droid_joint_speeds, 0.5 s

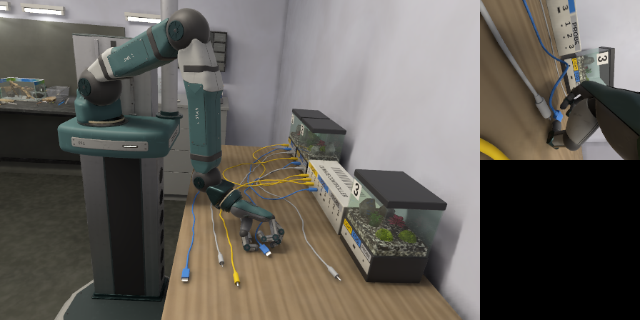R joints -62 56 119 -56 -40, 333 483 5, 57 23 -79, -6 97 24, 16, tips 17 25 106, 17 69 108, 7 43 74. Torso joints 659. Base. Camera 986 368 491, -93 5 -35, 2 100 8

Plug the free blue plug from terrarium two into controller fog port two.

[0.00, 0.01, -0.01, 0.00, 0.00, 0.91, 0.001, 0.008, -0.001, 0.002, -0.012, 0.000, 0.000, 0.000, 0.000, 0.000, 0.000, 0.000, 0.000]
